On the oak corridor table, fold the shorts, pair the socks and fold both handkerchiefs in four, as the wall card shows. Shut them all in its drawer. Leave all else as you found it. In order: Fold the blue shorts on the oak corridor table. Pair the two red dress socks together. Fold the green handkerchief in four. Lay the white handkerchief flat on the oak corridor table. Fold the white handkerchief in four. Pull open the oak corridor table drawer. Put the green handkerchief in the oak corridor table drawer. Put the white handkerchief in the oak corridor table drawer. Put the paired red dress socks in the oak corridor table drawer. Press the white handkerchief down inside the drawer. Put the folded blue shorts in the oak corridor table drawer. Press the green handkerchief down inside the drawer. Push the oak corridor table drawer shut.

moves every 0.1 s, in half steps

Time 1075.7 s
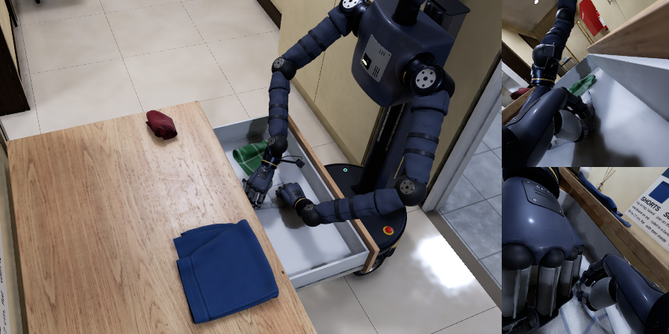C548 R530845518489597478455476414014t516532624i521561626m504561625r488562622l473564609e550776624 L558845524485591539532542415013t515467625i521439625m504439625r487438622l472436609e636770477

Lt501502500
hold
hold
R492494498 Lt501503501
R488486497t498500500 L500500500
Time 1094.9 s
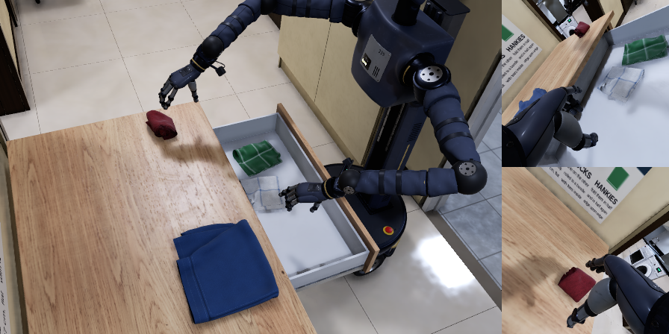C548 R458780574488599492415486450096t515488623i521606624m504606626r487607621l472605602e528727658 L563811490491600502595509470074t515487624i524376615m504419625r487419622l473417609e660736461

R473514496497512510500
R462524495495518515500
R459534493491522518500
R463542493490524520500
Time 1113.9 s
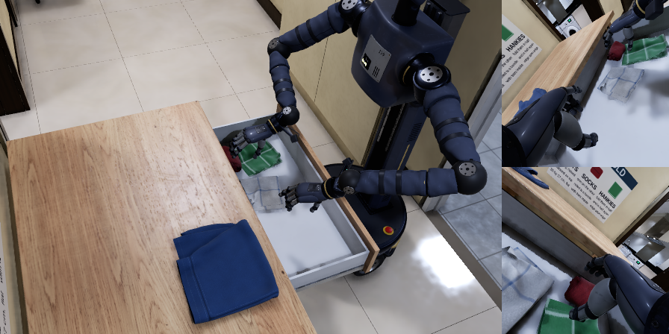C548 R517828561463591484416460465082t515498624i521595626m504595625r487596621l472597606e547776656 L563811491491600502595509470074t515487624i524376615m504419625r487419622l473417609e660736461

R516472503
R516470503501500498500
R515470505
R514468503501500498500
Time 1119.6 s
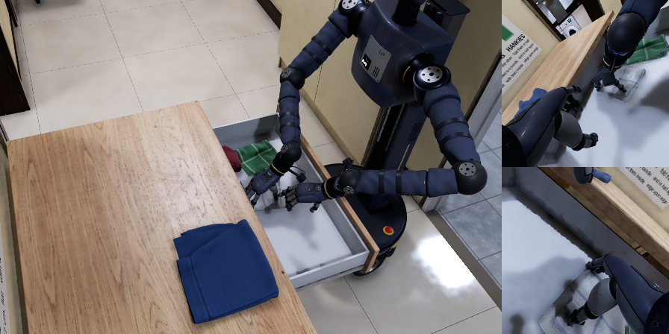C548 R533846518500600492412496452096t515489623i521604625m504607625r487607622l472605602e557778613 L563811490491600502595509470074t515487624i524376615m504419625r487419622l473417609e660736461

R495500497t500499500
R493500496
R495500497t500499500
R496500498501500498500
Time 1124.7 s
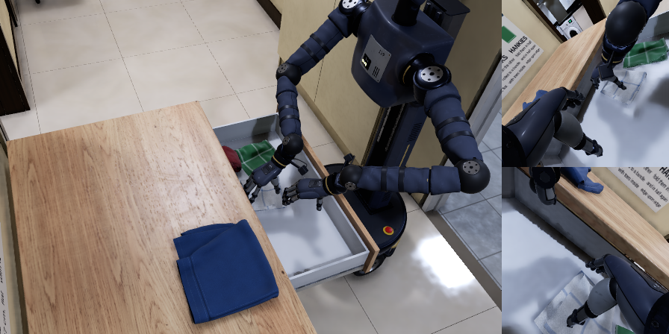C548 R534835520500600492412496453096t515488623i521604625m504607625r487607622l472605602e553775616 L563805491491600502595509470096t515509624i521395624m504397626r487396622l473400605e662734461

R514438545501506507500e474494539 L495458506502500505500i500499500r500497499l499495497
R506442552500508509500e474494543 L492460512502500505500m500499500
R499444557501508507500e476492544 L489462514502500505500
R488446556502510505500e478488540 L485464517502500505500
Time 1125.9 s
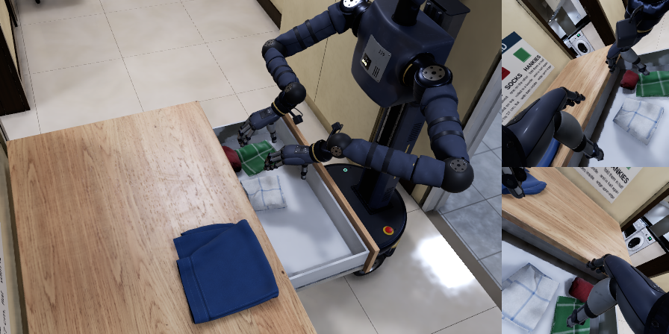C548 R526801554494600498403494476096t515488623i521604625m504607625r487607622l472605602e540767640 L546783506481598506593520471096t515512623i521396625m504394626r487393621l472398604e649734461

R468460551502512496500 L457484528503500504500
R463460549502512496500 L456486525502502505500
R458462546503512495500 L455486525
R449464542503512495500 L455488525501500503500
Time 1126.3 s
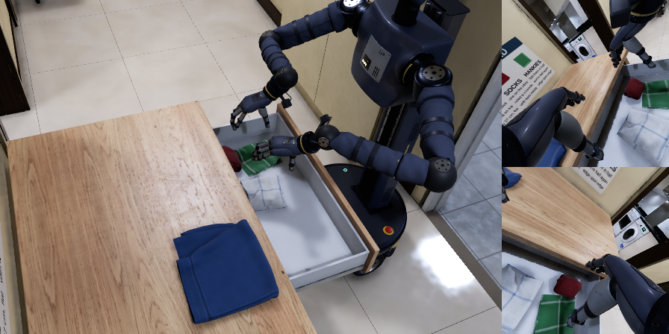C548 R518792564498600499401497485096t515488623i521604625m504607625r487607622l472605602e537762647 L536780511479597507593522470096t515512623i521396625m504394626r487393621l472398604e639736462

R442466541502510496500 L453488524501500503500e450502511
R438468541500510496500 L451490523e450496511
R435468537500512496500 L451492523500502504500
R438472532500512496500 L455494520
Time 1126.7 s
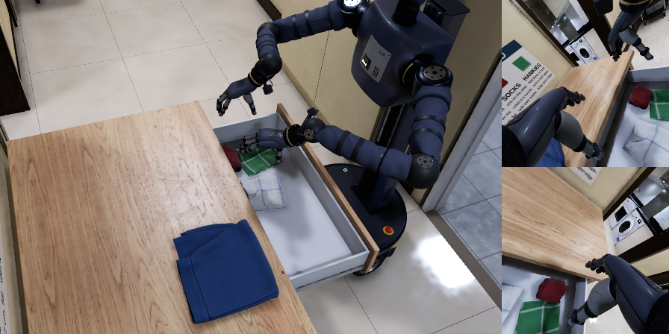C548 R505785573501600500400501493096t515488623i521604625m504607625r487607622l472605602e535757653 L526778517477597508592524469096t515512623i521396625m504394626r487393621l472398604e628736465

R445478526502508496500 L460496514501500503500
R457484519501506498500e493480510 L471498510501500503500
R471488515 L479498507
R485494508500502500500
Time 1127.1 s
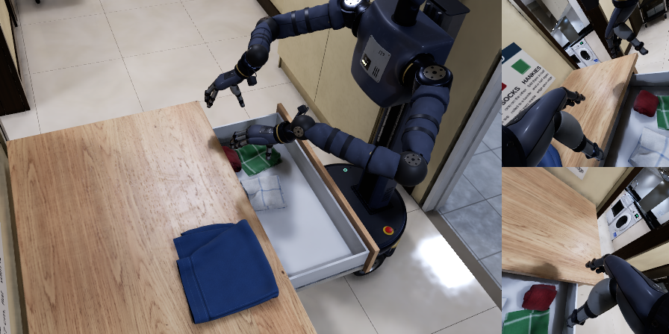C548 R496781577503600500400503498096t515488623i521604625m504607625r487607622l472605602e533754655 L519778519476597508592526469096t515512623i521396625m504394626r487393621l472398604e622737467

L497498501
hold
hold
hold
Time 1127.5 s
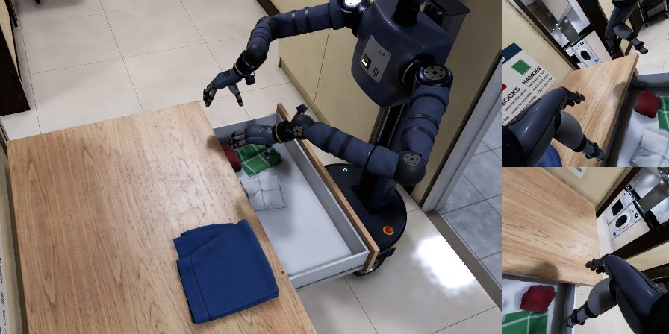C548 R495781578503600500400503499096t515488623i521604625m504607625r487607622l472605602e533753655 L518777519476597508592526469096t515512623i521396625m504394626r487393621l472398603e621737467

hold
hold
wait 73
B496500509
B487500525
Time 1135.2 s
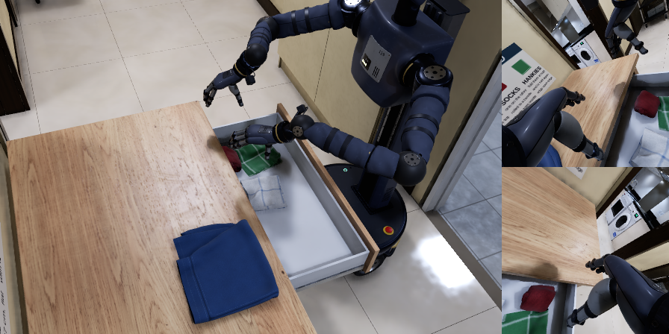C548 R496782577503600500400503498096t515488623i521604625m504607625r487607622l472605602e533753655 L519778519476597508592526470096t515512623i521396625m504394626r487393621l472397603e623737467

R505498498 B478499544
R511494497 L510496498 B472499557
L509496496 B470498563
B470498561
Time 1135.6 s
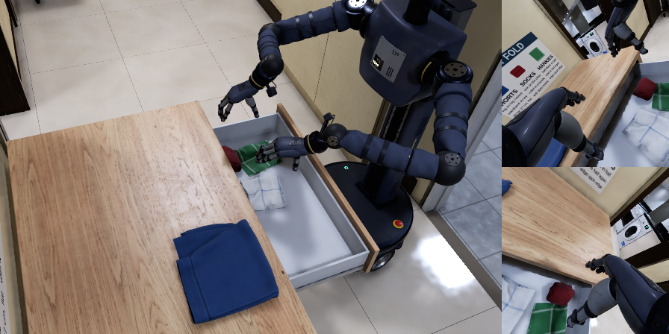C548 R512781558503600501402503483096t515488623i521604625m504607625r487607622l472605602e536753641 L544777505474597504595526484096t515512623i521396625m504394626r487393621l472397603e654737470

B474499552
B482499535
L495500503 B491500517
R494504500 B497500504
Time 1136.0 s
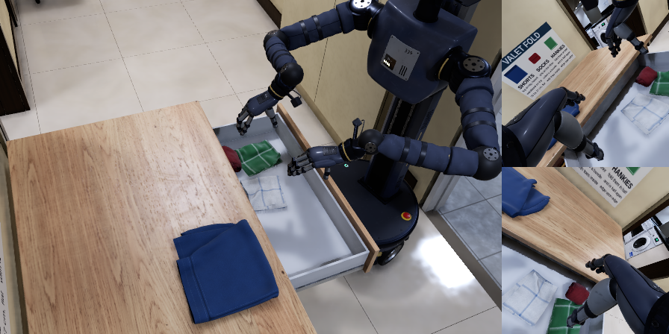C548 R525781547503600501404503471096t515488623i521604625m504607625r487607622l472605602e540753631 L563777497474596501596526495096t515512623i521396625m504394626r487393621l472397603e676737475

R493504502 L493504502 B499500501
B499500503
B498500505
B497500507
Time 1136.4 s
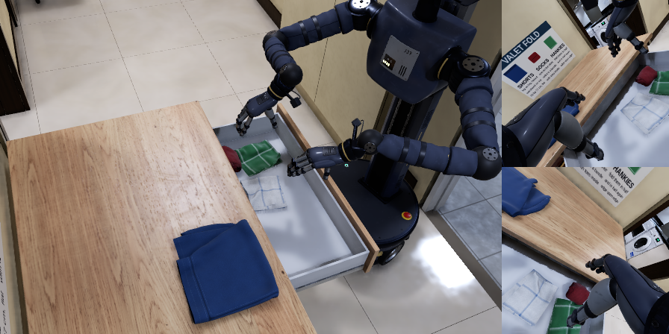C548 R525781547503600501404503471096t515488623i521604625m504607625r487607622l472605602e540753632 L563778497474597501597526496096t515512623i521396625m504394626r487393621l472397603e677737476

B496500509
B496500510
B495500511
B494500512
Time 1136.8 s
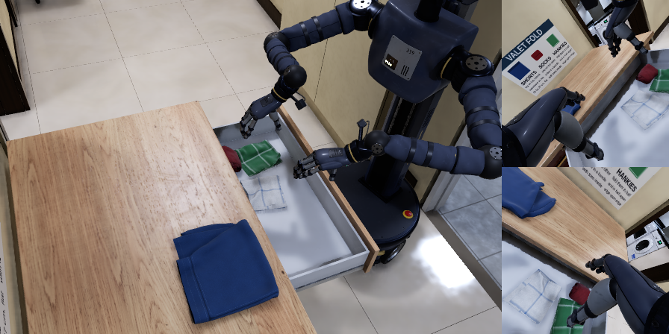C548 R529781544503600501405503468096t515488623i521604625m504607625r487607622l472605602e541753629 L568778495474597500597526499096t515512623i521396625m504394626r487393621l472397603e682737477

B493500513
B493500514
B493500515
B492500516
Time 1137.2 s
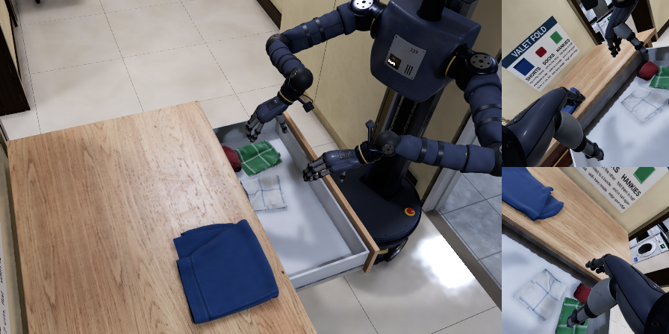C548 R534781540503600501407503464096t515488623i521604625m504607625r487607622l472605602e542753626 L575777493474597499597526503096t515512623i521396625m504394626r487393621l472397603e690737480

B492500516
B491500517
B491500518
B491500518
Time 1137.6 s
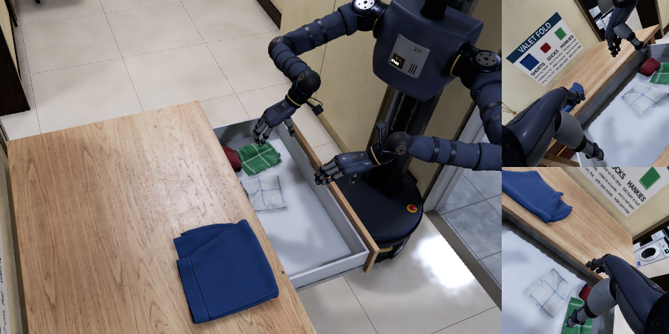C548 R540781536503600501409503460096t515488623i521604625m504607625r487607622l472605602e545753622 L584778491474597498596526508096t515512623i521396625m504394626r487393621l472397603e700737484

B492500518
B491500518
B491500518
B491500518
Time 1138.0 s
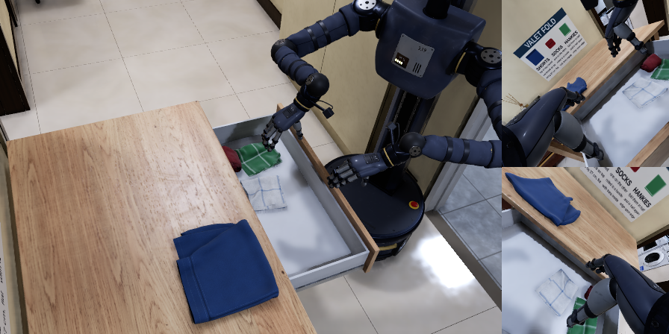C548 R548781532503600502411503455096t515488623i521604625m504607625r487607622l472605602e547753618 L594778490474597497596526513096t515512623i521396625m504394626r487393621l472397603e709737488

B492500517
B492500517
B492500516
B492500515
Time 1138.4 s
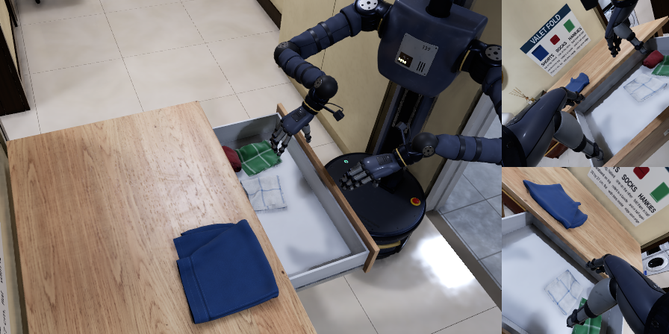C548 R554781528503600502413503450096t515488623i521604625m504607625r487607622l472605602e550753614 L602778488475597495595526518096t515512623i521396625m504394626r487393621l472397603e718737493

B493500514
B493500514
B494500513
B495500511
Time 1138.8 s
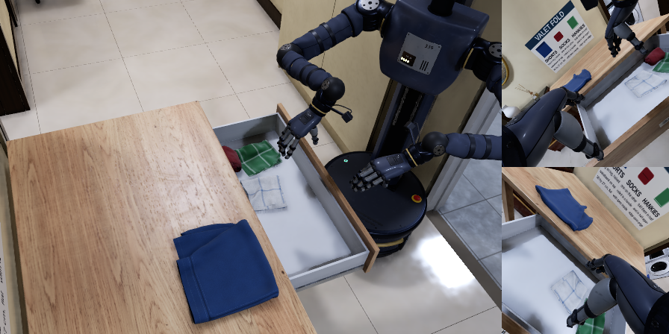C548 R560781526503600502415503447096t515488623i521604625m504607625r487607622l472605602e552753612 L610778488475597494594526521096t515512623i521396625m504394626r487393621l472397603e725737497

B495500509
B496500508
B497500507
B497500506
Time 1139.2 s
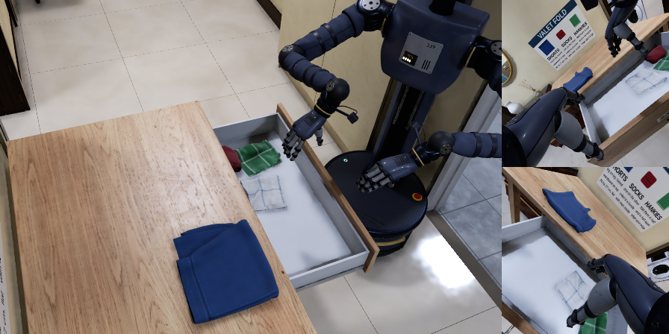C548 R564781524503600502417503445096t515488623i521604625m504607625r487607622l472605602e553753610 L614777488475597494594526524096t515512623i521396625m504394626r487393621l472397603e729737500

R499500498
B499500502
hold
hold
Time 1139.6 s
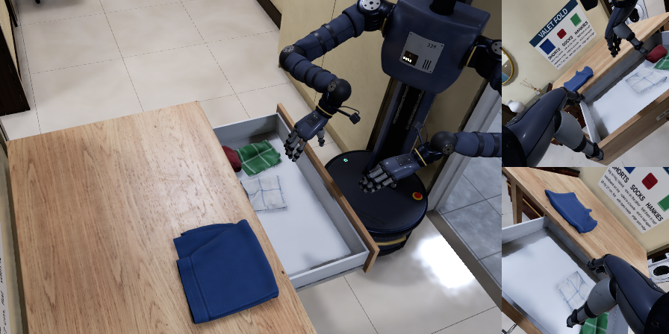C548 R565781524503600502417503444096t515488623i521604625m504607625r487607622l472605602e554753609 L616777488475597494593526525096t515512623i521396625m504394626r487393621l472397603e731737501

hold
hold
hold
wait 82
B502500499
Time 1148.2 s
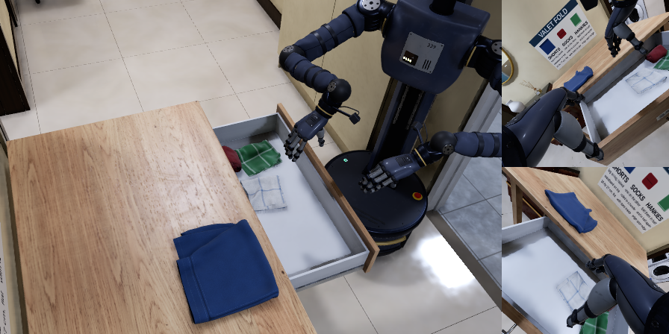C548 R565781524503600502417503444096t515488623i521604625m504607625r487607622l472605602e554753609 L616778488475597494593526525096t515512623i521396625m504394626r487393621l472397603e731737501

B510500498
B522500495
B535500491
B546499488
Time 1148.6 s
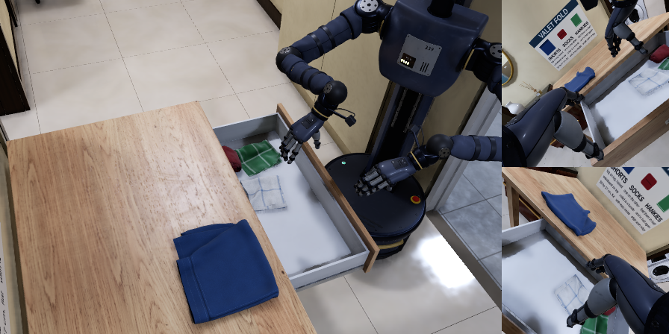C548 R559781519502600501416503445096t515488623i521604625m504607625r487607622l472605602e549753604 L610777482475597494594526523096t515512623i521396625m504394626r487393621l472397603e724737493

B555499486
B561499486
B564499485
B563499484
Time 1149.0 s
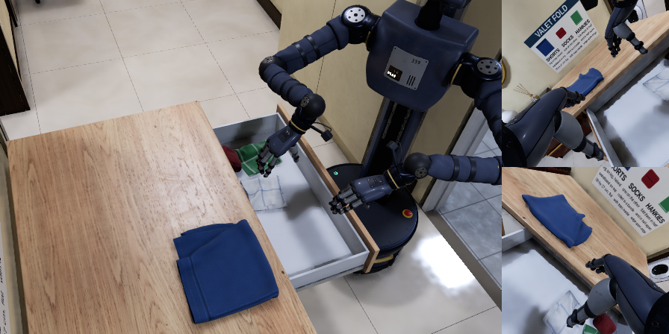C548 R539781503503600502414503449096t515488623i521604625m504607625r487607622l472605602e533753589 L588777464475597495595526519096t515512623i521396625m504394626r487393621l472397603e704737471

B560499486
B554499488
B545500489
B534500492
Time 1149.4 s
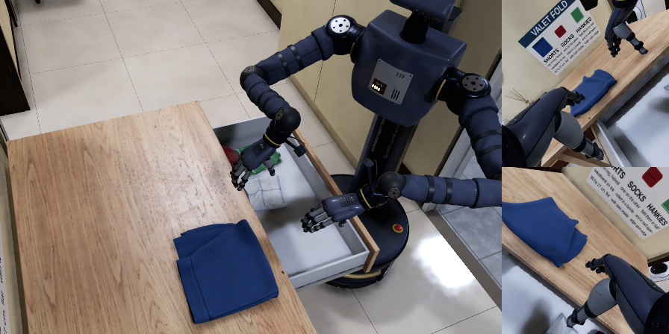C548 R521782489503600502412504452096t515488623i521604625m504607625r487607622l472605602e519753576 L568778449475597496595526515096t515512623i521396625m504394626r487393621l472397603e684737451

B521500495
B509500497
hold
hold
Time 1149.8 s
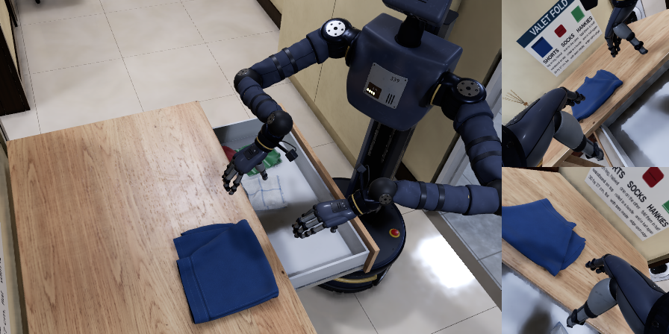C548 R517781487503600502412503453096t515488623i521604625m504607625r487607622l472605602e515753573 L563778445475597496596526514096t515512623i521396625m504394626r487393621l472397603e679737446

hold
hold
hold
hold
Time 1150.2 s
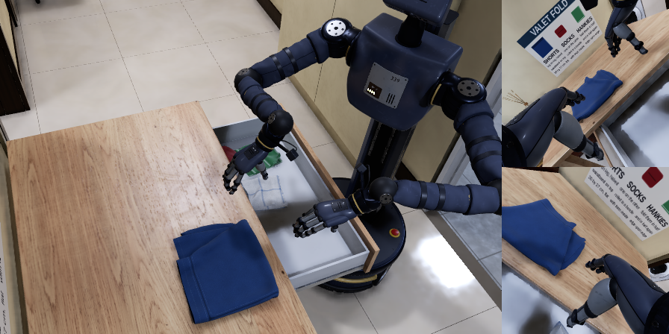C548 R517781487503600502412503453096t515488623i521604625m504607625r487607622l472605602e515753573 L563778445475597496596526514096t515512623i521396625m504394626r487393621l472397603e679737446

hold
hold
hold
hold
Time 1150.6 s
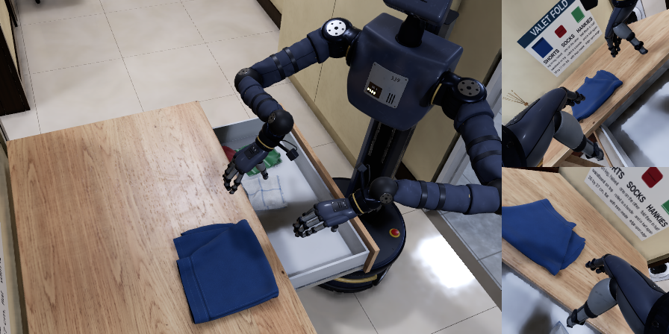C548 R517781487503600502412503453096t515488623i521604625m504607625r487607622l472605602e515753573 L564778445474597496596526514096t515512623i521396625m504394626r487393621l472397603e679737446

hold
hold
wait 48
R492500483500502500500 L493502488
R482502466500504500500 L485504476
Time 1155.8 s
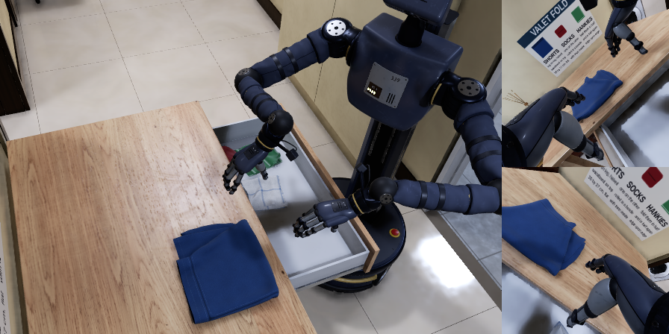C548 R516781486503600501411503454096t515488623i521604625m504607625r487607622l472605602e515753572 L563778445475597496596526514096t515512623i521396625m504394626r487393621l472397603e679737446

R474506449500506500500 L476508465500498500500
R471508442500508500500 L472512459
R470510443500508500500 L472516459500498503500
R470512447500508500500 L473520460
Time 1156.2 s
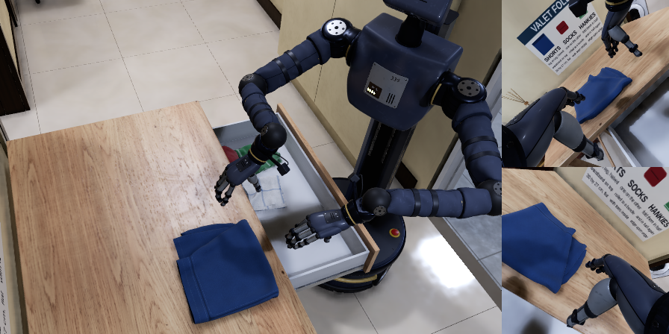C548 R510783474504600502409504458096t515488623i521604625m504607625r487607622l472605602e519752562 L558780437474597496595526516096t515512623i521396625m504394626r487393621l472397603e673738446

R473516450498508501500 L474522462498498501500
R474518452498508501500 L474524465
R474520459500508500500 L473528468498498501500
R475520464500508500500 L473530468
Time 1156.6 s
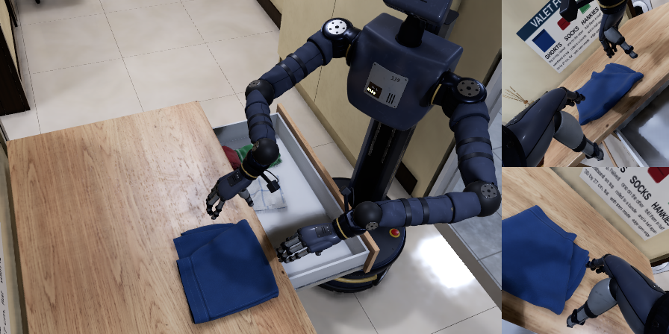C548 R504787464504600502407505464096t515488623i521604625m504607625r487607622l472605602e525750553 L552785429474596495595527516096t515512623i521396625m504394626r487393621l472397603e666741447

R476522468498506501500 L474530469498498501500
R478526471498506501500 L474532472
R478532474498506501500 L472540473e460514510
R479536476499506498500 L471546474
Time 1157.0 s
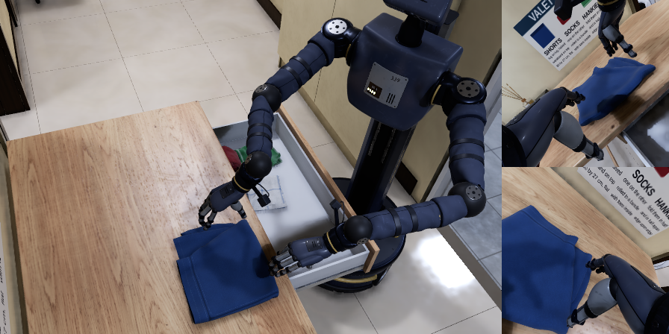C548 R499793458504600502405505468096t515488623i521604625m504607625r487607622l472605602e530749546 L546793423473596495595527517096t515512623i521396625m504394626r487393621l472397603e658744449

R484540482499506498500 L476550478
R490542487500506500500 L484552485
R495540494 L488548491
R499534498 L495542496
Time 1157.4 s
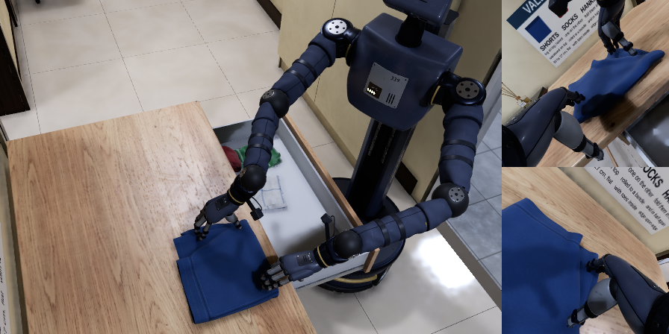C548 R497801455505600502404506472096t515488623i521604625m504607625r487607622l472605602e536749541 L542804419473596495595527517096t515512623i521396625m504394626r487393621l472397603e650750453

R500528503 L499532498
R501522502 L498524501
hold
R500502500 L502504499
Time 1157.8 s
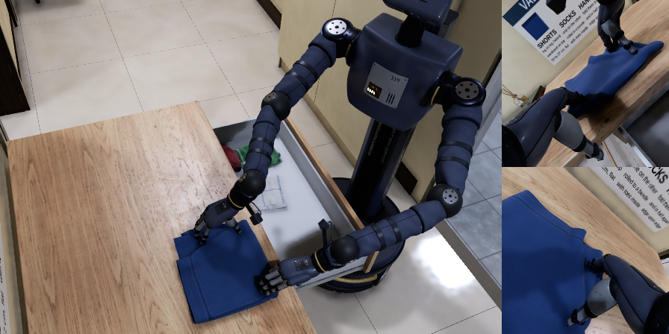C548 R497806455505600502404505472096t515488623i521604625m504607625r487607622l472605602e537751541 L541809419473596495595527517096t515512623i521396625m504394626r487393621l472397603e649753454

R500500500
hold
hold
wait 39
R500502500 L500504500
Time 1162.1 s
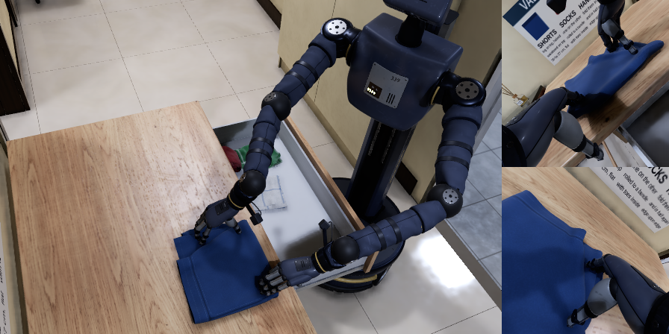C548 R497806455505600502404505472096t515488623i521604625m504607625r487607622l472605602e537751541 L542809419473596495595527517096t515512623i521395625m504394626r487393621l472397603e649753454

R500506500 L498506501
R500508500 L498508501
R500506500498500501500m500499501 L500508500
R500506500
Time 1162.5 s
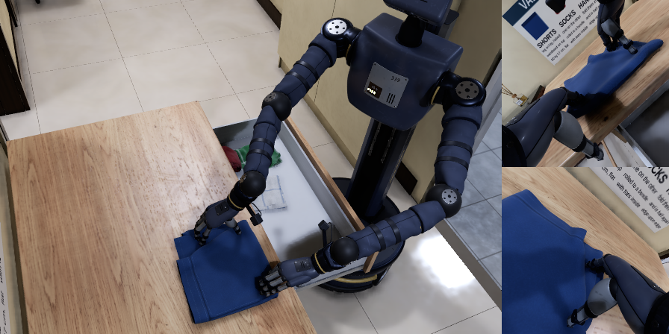C548 R497807455504600501404504472096t515488623i521604625m504607625r487607622l472605602e537751541 L542810419473596494595528517096t515512623i521395625m504394625r487393621l472397603e648754455

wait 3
Li500498499
hold
Rm501500500
Li500497499m500500499
hold
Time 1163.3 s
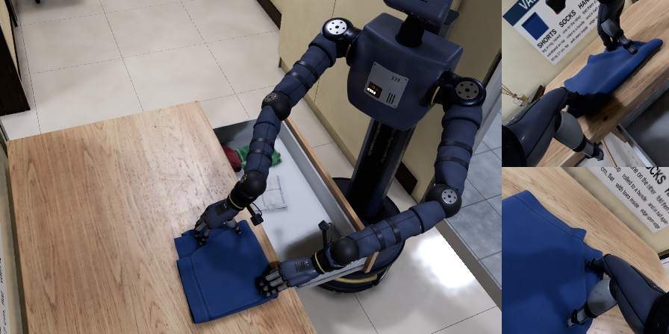C548 R497807455504600501404504472096t515487623i521604625m504606625r487607622l472605602e537752541 L542810419473596494595528517096t515512623i521395625m504393625r487393621l472397603e649754455

Li500497499
Rt500501500
Lm501501501
hold
Ri501502499
Rt500502500i501503499 Li500501500
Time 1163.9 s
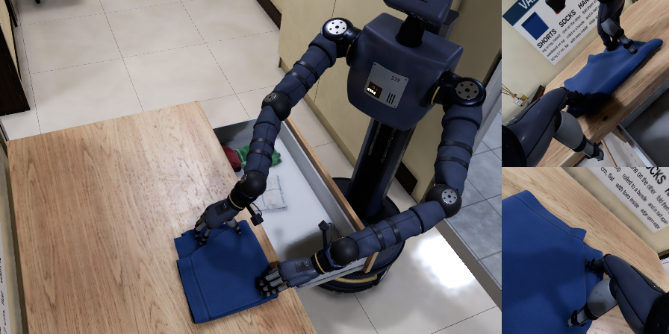C548 R497807455504600501404504472096t515488623i521604625m504606625r487607622l472605602e537752541 L542811419473596494595528517096t515512623i521393624m504393625r487393621l472397603e649754455

hold
Rt500502500
Rt500502501i500501500 Lm500502500
Rt500503500i500499500 Li500501501m500502501
hold
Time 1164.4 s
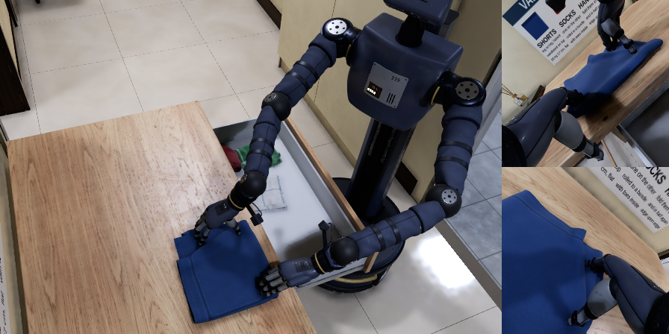C548 R497807455504600501404504472096t515490623i522606624m504606625r487607622l472605602e537752541 L542810419473596494595528517096t515512623i521393624m504394625r487393621l472397603e649754455

hold
Rt501502501 Lm499501500
hold
hold
Lm500501500
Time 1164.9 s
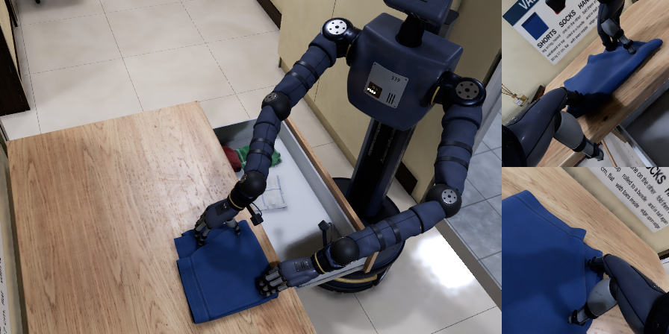C548 R497807455504600501404504472096t516492623i522606624m504606625r487607622l472605602e537752541 L542810419473596494595528517096t515512623i521394624m504394625r487393621l472397603e649754455

hold
Rt501500500m501499501
hold
hold
hold
hold
Rm501500500
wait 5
Lm501501500
Li500501500
hold
R501506502 L500502503
R503506508 L500504507501500502500m500501501
R505504514e482504519 L504504512501500504500
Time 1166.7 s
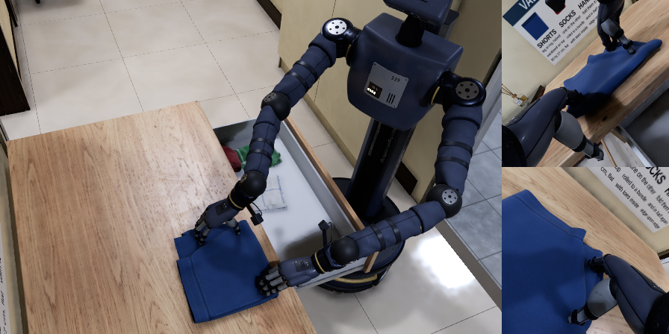C548 R497807455504600501404504472096t516492623i522606624m505607625r487607622l472605602e536752542 L542811420472596495594528517096t515512623i521394624m504393625r487393621l472397603e649754455

R506504518m499499500 L506506518499500506500i501501500
R505504524t499500500 L507506522498500507500i501502500
R508504527 L505506524499500508500i501503501m500502500
R506504525 L505506524500500507500i500505502e521500494
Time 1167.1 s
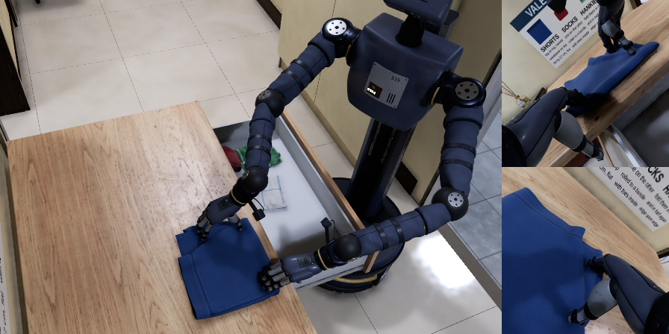C548 R498807460504600501404504471096t516492623i522606624m505608625r487607622l472605602e532754547 L543811423467594493593534517096t515512623i522395624m504393626r487393621l472397603e654756454

R505504526m499498500 L506506525499500506500i500507502
R506504525 L507504522498500507500
R505504524m499498500 L507506522499500506500i500506501
R506504521t498500500m498498501 L506506521501502504500i500506502
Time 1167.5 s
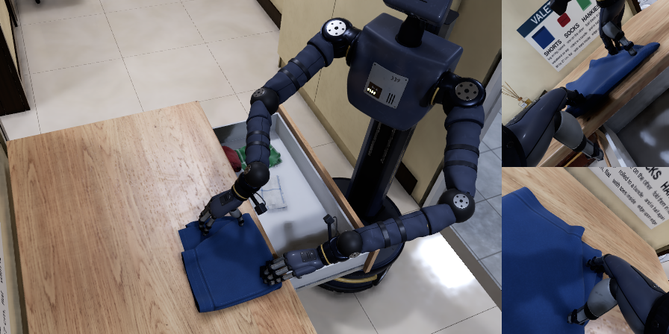C548 R499807464504600500404504471096t516492623i522606624m505607625r487607622l472605602e528757552 L544812428462592492591539517096t515512623i521399625m504394625r487393621l472397603e659756453

R505504516m498498501 L504506515501502504500i500508502
R501504512 L503504510500500503500i500508502
hold
hold
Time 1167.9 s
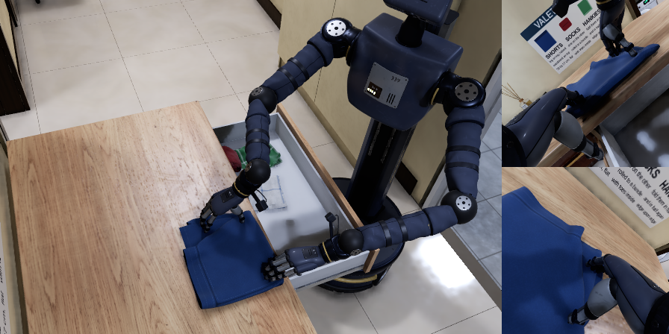C548 R500807466504600500404504471096t515492623i522606624m504607625r487607622l472605602e527757555 L544812431459591492589541517096t515512623i521401626m504395626r487393621l472397603e661758453

R500504503m499498500 Li500506501m500499500
L500506500
Li500506501
Rm500498501 Li500507501
hold
Li500507502
Rt500500499 Li500507502
Li501507501
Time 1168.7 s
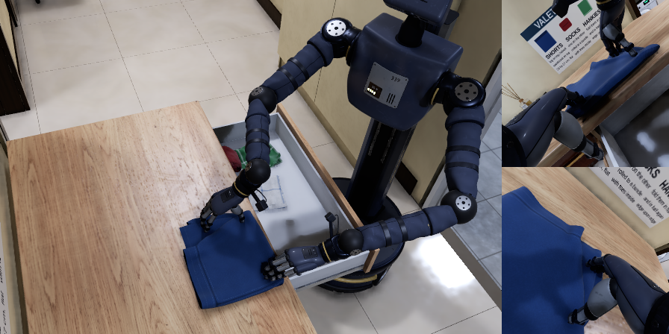C548 R500807467504600501404504471096t515492623i522606624m504606625r487607622l472605602e527758555 L544812431459591492589542517096t515512623i520403627m504394626r487393621l472397603e660758453

Li501506501
Rt500501501 Li501505501
hold
hold
